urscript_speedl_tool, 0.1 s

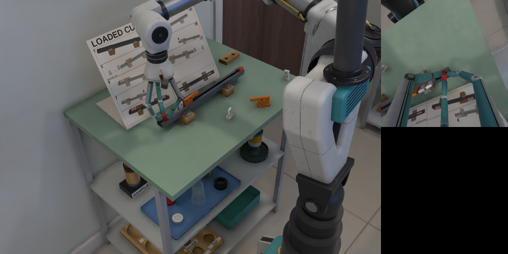R -116 799 971, 0 100 0, -97 0 25, 16, tips 0 -14 200, 12 7 200, -13 8 199. Camera 864, -3 66 75, 100 4 0

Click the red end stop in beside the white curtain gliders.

speedl(in_tool([0.000, 0.000, 0.000, 0.00, 0.00, 0.00]), a=5)
rq_move(255)
set_thumb([0.000, 0.013, 0.000])
set_index([0.032, 0.016, -0.008])
set_middle([0.011, -0.016, 0.000])
